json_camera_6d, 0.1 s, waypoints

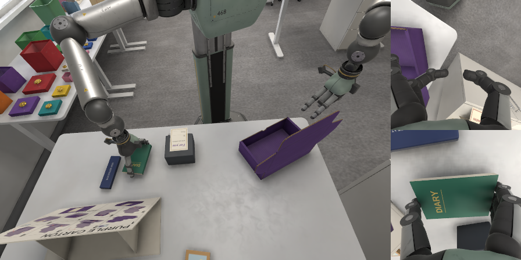R -253 121 844, 12 58 81, 14 -81 57, 126, tips 0 -79 143, 23 76 145, 0 76 145, -23 76 145. L 522 -102 762, 11 57 81, 89 -42 17, 26, tips 0 22 129, 23 -102 129, 0 -21 130, -23 -102 129. Base. Camera 1566, -11 -57 -81
{"right": {"position": [-0.253, 0.121, 0.844], "rotation": [-0.983, -0.044, 0.178, 0.139, -0.813, 0.565], "gripper": 0.126, "thumb": [0.000, -0.079, 0.143], "index": [0.023, 0.076, 0.145], "middle": [0.000, 0.076, 0.145], "ring": [-0.023, 0.076, 0.145]}, "left": {"position": [0.522, -0.102, 0.762], "rotation": [-0.438, -0.703, 0.560, 0.892, -0.418, 0.172], "gripper": 0.026, "thumb": [0.000, 0.022, 0.129], "index": [0.023, -0.102, 0.129], "middle": [0.000, -0.021, 0.130], "ring": [-0.023, -0.102, 0.129]}, "base": [0.000, 0.000, 0.000]}

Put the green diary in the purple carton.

{"right": {"position": [-0.259, 0.077, 0.783], "rotation": [-0.983, -0.051, 0.175, 0.143, -0.811, 0.567], "gripper": 0.123, "thumb": [0.000, -0.058, 0.150], "index": [0.023, 0.065, 0.149], "middle": [0.000, 0.063, 0.149], "ring": [-0.023, 0.063, 0.149]}, "left": {"position": [0.523, -0.103, 0.762], "rotation": [-0.438, -0.703, 0.560, 0.892, -0.417, 0.175], "gripper": 0.027, "thumb": [0.000, 0.022, 0.129], "index": [0.023, -0.101, 0.131], "middle": [0.000, -0.022, 0.131], "ring": [-0.023, -0.102, 0.130]}, "base": [0.000, 0.000, 0.000]}
